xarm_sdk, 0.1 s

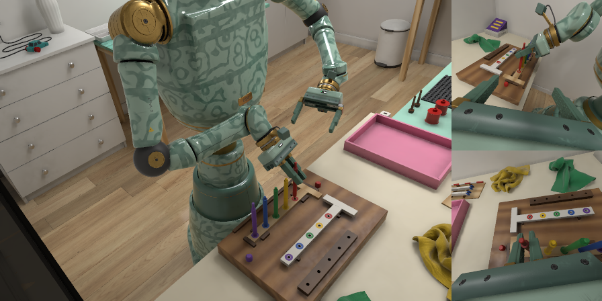R 388 -53 900, 72 10 -69, 13 -99 0, 11. L 302 129 945, 22 -89 -39, -97 -24 0, 110. Base. Camera 799 -661 1588, -59 51 -62, 70 71 -9
right.set_servo_cartesian([388.1, -52.8, 899.8, -179.7, -46.7, 7.2])
right.set_gripper_position(83)
left.set_servo_cartesian([301.9, 129.4, 945.4, -179.3, -66.9, -76.9])
left.set_gripper_position(850)
base.move(0.0, 0.0, 0.0)

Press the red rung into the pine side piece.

right.set_servo_cartesian([388.1, -53.1, 899.2, -179.7, -46.6, 7.2])
right.set_gripper_position(0)
left.set_servo_cartesian([301.7, 129.3, 945.4, -179.3, -66.9, -76.9])
